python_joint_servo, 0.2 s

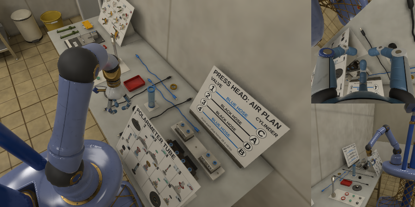R joints -24 28 26 113 -19 57 33, 325 244 179, -10 -22 -97, 87 45 -20, 30, tips 0 -24 133, 19 11 133, -19 11 133. Torso joints 593. Base. Camera 202 -321 982, 30 51 -81, 86 -50 0
arm.servo_j([-0.421, 0.483, 0.462, 1.980, -0.329, 0.995, 0.582])
arm.gripper.move(0.030)
arm.move_thumb(0.000, -0.024, 0.133)
arm.move_index(0.019, 0.011, 0.133)
arm.move_middle(-0.019, 0.011, 0.133)
torso.move(0.593)
base.move(0.000, 0.000, 0.000)

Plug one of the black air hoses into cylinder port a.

arm.servo_j([-0.451, 0.597, 0.405, 2.019, -0.404, 0.838, 0.632])
arm.gripper.move(0.028)
arm.move_thumb(0.000, -0.022, 0.133)
arm.move_index(0.019, 0.011, 0.132)
arm.move_middle(-0.019, 0.011, 0.132)
